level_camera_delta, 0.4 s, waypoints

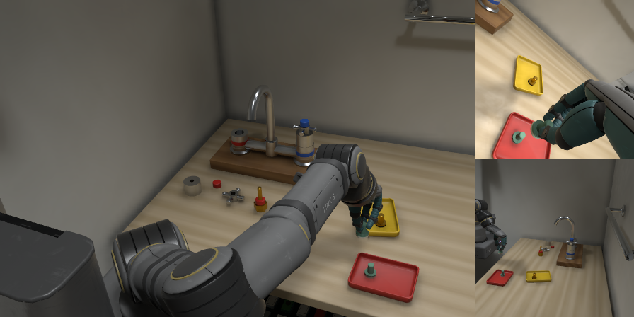R 176 621 722, -1 100 0, 69 0 73, 5, tips 13 29 104, 17 48 106, 4 45 105. Base. Camera 763, -4 54 84, 100 8 0

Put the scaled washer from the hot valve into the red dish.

R566569483499500499495t501510497i500491497m500498499 B500500500
